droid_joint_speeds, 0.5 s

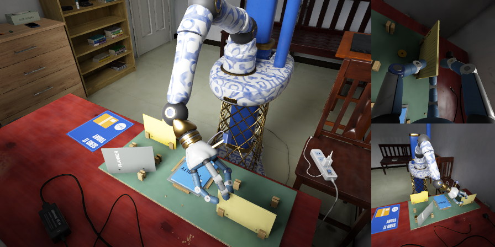R joints 5 59 10 85 80 45 -56, 673 204 857, 34 78 -53, 94 -29 17, 33, tips 0 -24 146, 21 12 146, -22 12 147. Torso joints 523. Base. Camera 1037 323 1377, -67 -42 -61, -52 86 -2

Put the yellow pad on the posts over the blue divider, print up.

[0.00, 0.00, 0.00, 0.00, 0.00, 0.00, 0.00, 0.92, 0.000, 0.040, -0.009, -0.013, -0.008, 0.000, 0.014, -0.008, 0.000, 0.000, 0.000, 0.000, 0.000]
